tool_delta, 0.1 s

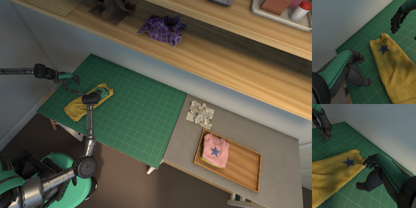R -269 910 525, -12 99 8, 27 -4 96, 63, tips 16 8 124, 21 86 125, 4 86 125, -13 86 122, -27 89 109. L -453 906 599, 10 98 -15, -60 -6 -80, 64, tips 15 -8 124, 21 -86 125, 4 -86 125, -12 -87 122, -27 -87 110. Base. Camera 1007, 10 87 48, 99 -12 0

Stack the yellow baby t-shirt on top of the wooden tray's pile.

R514501505499502505499t500500500i500500500m500500500r500500500l500500500 L498493503503502510498t500499500i500501500m500501500r500500500l500499499 B500500500
